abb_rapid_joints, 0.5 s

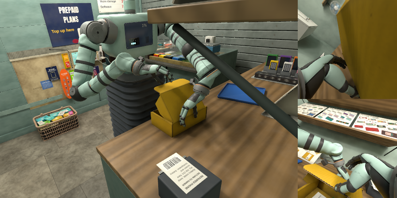R joints 3 30 -20 141 30 -65 66, 398 -114 1059, 42 53 -74, 87 -1 49, 54, tips 14 5 104, 18 71 105, 3 72 105. L joints 65 0 -43 39 94 -74 -36, 519 -105 914, 0 0 -100, -2 100 0, 71, tips 12 3 105, 18 -80 105, 4 -81 105. Torso joints 339. Base. Camera 908 -609 1311, -72 55 -43, 63 77 -6
T_ROB_R: MoveAbsJ [3.0,29.8,-20.1,141.1,29.6,-64.6,66.2], vmax, fine, tool0;
T_ROB_R: g_MoveTo 54.3;
T_ROB_R: Set_thumb [13.7,4.7,104.2];
T_ROB_R: Set_index [17.6,71.4,104.9];
T_ROB_R: Set_middle [2.9,71.8,104.9];
T_ROB_L: MoveAbsJ [65.1,0.2,-42.6,39.1,94.4,-74.1,-35.7], vmax, fine, tool0;
T_ROB_L: g_MoveTo 70.7;
T_ROB_L: Set_thumb [12.0,2.8,104.6];
T_ROB_L: Set_index [17.7,-80.5,105.1];
T_ROB_L: Set_middle [3.7,-80.6,105.2];
Set_torso [338.8];
Set_base [0.0,0.0,0.0];

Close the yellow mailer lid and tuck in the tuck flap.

T_ROB_R: MoveAbsJ [4.8,28.6,-20.1,140.2,29.6,-66.4,67.0], vmax, fine, tool0;
T_ROB_R: g_MoveTo 49.3;
T_ROB_R: Set_thumb [11.7,9.3,104.2];
T_ROB_R: Set_index [17.6,70.8,104.8];
T_ROB_R: Set_middle [3.0,71.9,104.9];
T_ROB_L: MoveAbsJ [65.1,0.2,-42.6,39.0,94.5,-74.0,-35.8], vmax, fine, tool0;
T_ROB_L: g_MoveTo 69.3;
T_ROB_L: Set_thumb [12.8,2.1,104.8];
T_ROB_L: Set_index [18.1,-80.3,105.1];
T_ROB_L: Set_middle [3.7,-80.8,105.1];
